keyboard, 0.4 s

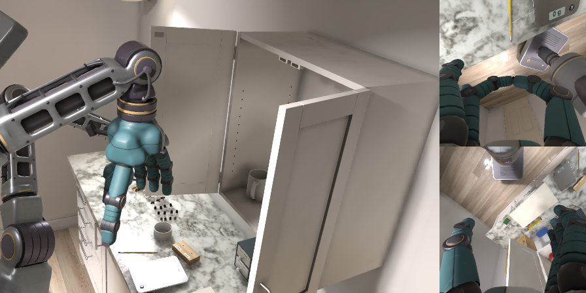R -143 595 864, -1 100 0, 28 0 96, 202, tips 0 -119 232, 37 116 235, 0 116 235, -37 116 235. L -359 1114 1546, -16 97 -19, 11 -18 -98, 0, tips 0 16 208, 37 -132 228, 0 -11 211, -37 -133 228. Camera 1311, 5 43 90, 99 -10 0

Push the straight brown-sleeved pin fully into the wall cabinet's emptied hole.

L> a21 r39 s108 k5 e17 l5
